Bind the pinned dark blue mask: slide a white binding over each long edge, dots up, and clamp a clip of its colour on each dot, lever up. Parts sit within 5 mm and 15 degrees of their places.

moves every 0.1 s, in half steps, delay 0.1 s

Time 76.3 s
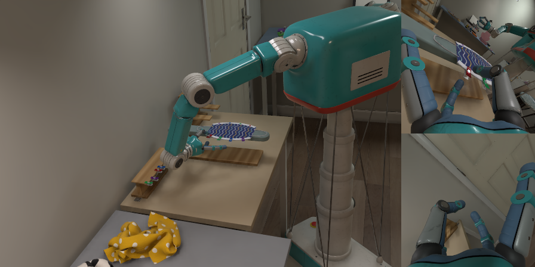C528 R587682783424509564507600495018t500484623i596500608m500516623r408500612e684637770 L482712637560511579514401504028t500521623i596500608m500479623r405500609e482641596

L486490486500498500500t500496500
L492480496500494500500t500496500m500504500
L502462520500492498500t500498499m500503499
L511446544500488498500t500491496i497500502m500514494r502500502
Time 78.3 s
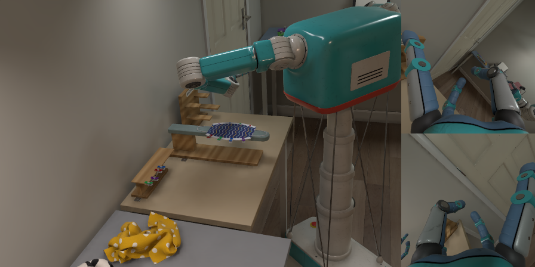C528 R587682783424509564507600495018t500484623i596500608m500516623r408500612e684637770 L511676727496509600501400509018t500516623i595500610m500484623r404500609e477636623

L530528585500482498500
L524524569498484498500
L519516546500486498500e523530563
L511510528500490500500
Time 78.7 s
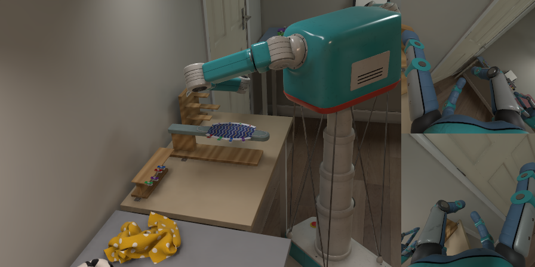C528 R587682784424509564507600495018t500484623i596500608m500516623r408500612e684637770 L517683743483509598498400509018t500516623i595500610m500484623r404500609e482647641

L506504512
hold
L500496498
hold
hold
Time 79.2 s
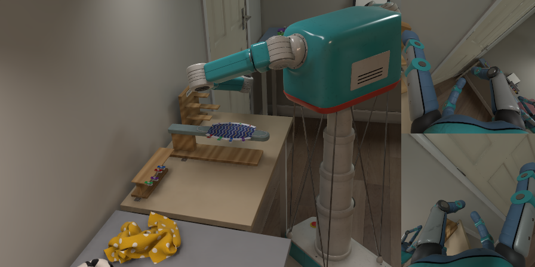C528 R587682784424509564507600495018t500484623i596500608m500516623r408500612e684637770 L517683745482509598499400509018t500516623i595500610m500484623r404500609e483648644

hold
B499500502
B494500509
B488500520
R502494494 B483500530
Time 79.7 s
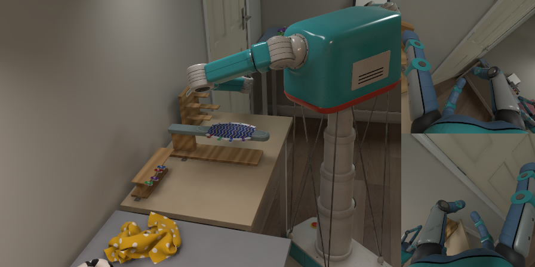C528 R584682780421509561507600495018t500484623i596500608m500516623r408500612e683637769 L516683738479509597498400509018t500516623i595500610m500484623r404500609e485648638

L502496494 B477501540
R500498498 L500498496 B471501550
B467502562
R500496496 L500496496 B463502573
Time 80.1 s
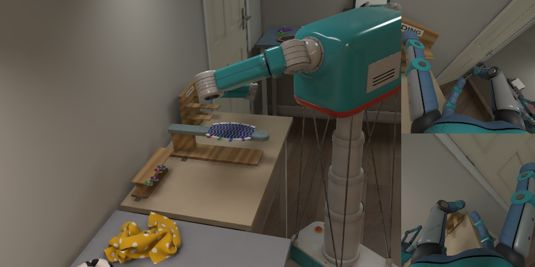C528 R579682767416509553508600496018t500484623i596500608m500516623r408500612e677638766 L515683719469509595497400509018t500516623i595500610m500484623r404500609e494648614

R500496498 L500496498500498500500 B459503585
B456503595
R498498498 L500498498 B453503603
B452505606
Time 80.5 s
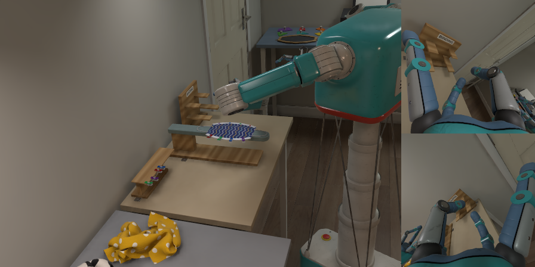C528 R569682743407509536508600497018t500484623i596500608m500516623r408500612e665638762 L516683683451509587496400508018t500516623i595500610m500484623r404500609e516648577

B450506607
B450508607
R500498500500498500500 B450509606
B451511603
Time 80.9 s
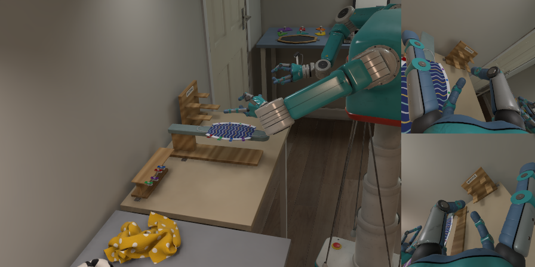C528 R561682710401509510509600500018t500484623i596500608m500516623r408500612e651638754 L525683639430509571494400507018t500516623i595500610m500484623r404500609e548648540

L500498500 B454513598
B457515593
R500498502 B462516587
B467518579
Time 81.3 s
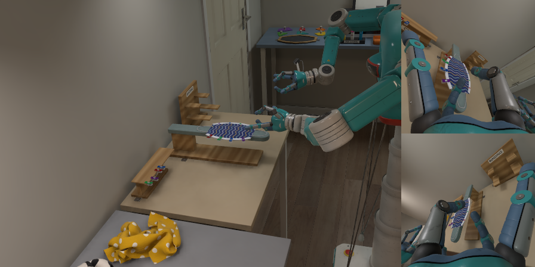C528 R561681688401508494508600501018t500484623i596500608m500516623r408500612e642638745 L538683612420509559493400506018t500516623i595500610m500484623r404500609e581648515

B473519571
L498498502 B479520562
R500500502 B486521552
R500500502500502500500 B493522542
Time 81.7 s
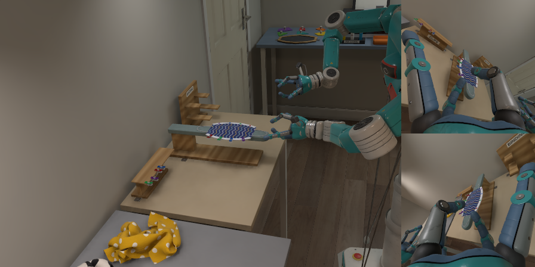C528 R563682673402508482508600502018t500484623i596500608m500516623r408500612e637637740 L548683595413509549492400505018t500516623i595500610m500484623r404500609e601648505

R500498502 L498500502 B500523533
R498498500 B506524526
B512524521
L500498502 B518525516
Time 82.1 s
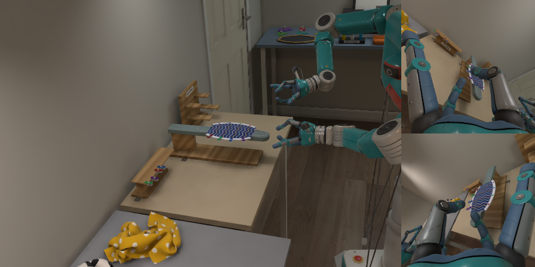C528 R554681659405508471508600503018t500484623i596500608m500516623r408500612e621638734 L549683580408509538492400504018t500516623i595500610m500484623r404500609e613648497

B524526516
B529527525
B533527535
B537528542
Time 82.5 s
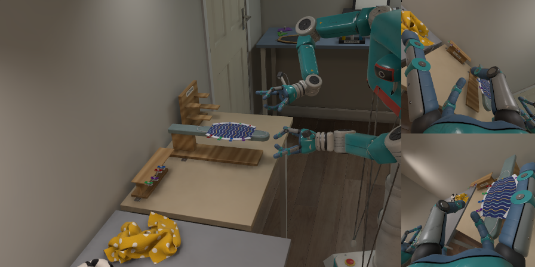C528 R539682645409508460508600504018t500484623i596500608m500516623r408500612e594638726 L543683565404509527491400503018t500516623i595500610m500484623r404500609e618648490

L500498498 B540530548
B543531552
B544532556
R500498498 B545534558
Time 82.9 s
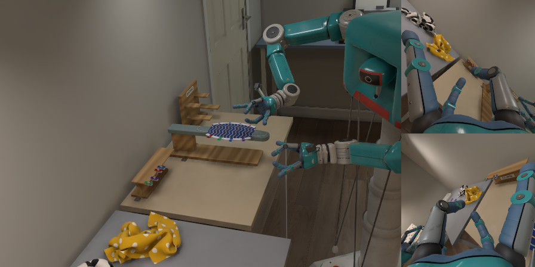C528 R515682610421509439506600506018t500484623i596500608m500516623r408500612e554638705 L539683533400509503491400500018t500516623i595500610m500484623r404500609e628648479

B546536558
L500498498 B546538557
B544539556
B541541551
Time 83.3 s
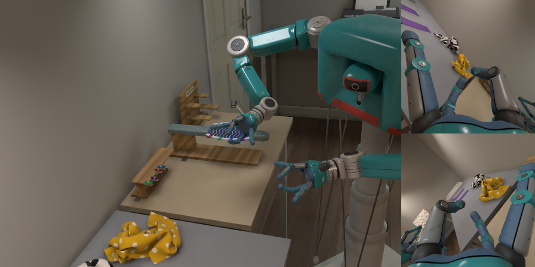C528 R502682576436509424505600507018t500484623i596500608m500516623r408500612e516638673 L540683506402509482491400498018t500516623i595500610m500484623r404500609e641648471

B539543545
B536544539
B531546533
B527547525
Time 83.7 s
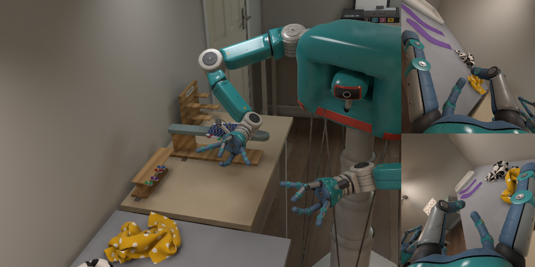C528 R495682540453509412504600508018t500484623i596500608m500516623r408500612e491638642 L547683480408509462491400496018t500516623i595500610m500484623r404500609e652648467

L502496504 B522549516
B516550507
R502496504 B510551497
B505552487
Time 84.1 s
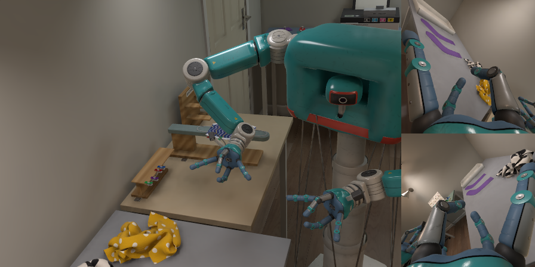C528 R493682526459509409503600508018t500484623i596500608m500516623r408500612e480638625 L550683470411510455491400496018t500516623i595500610m500484623r404500609e656648465

L502494506
R502496504 L500496504500502500500
hold
L502498498
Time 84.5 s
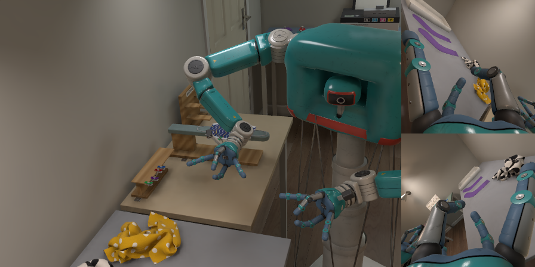C528 R490682533455509411503600508018t500484623i596500608m500516623r408500612e482638631 L543683474408510461491400496018t500516623i595500610m500484623r404500609e649648462

hold
R504496500
L502496504
hold
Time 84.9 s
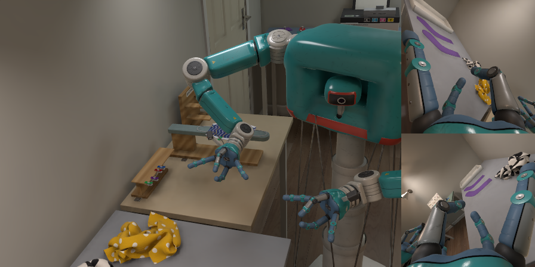C528 R491682530457509410503600508018t500484623i596500608m500516623r408500612e481638628 L546683472409510459491400496018t500516623i595500610m500484623r404500609e653648463

hold
B500500500
R498498502500502500500
R486498506498510500500
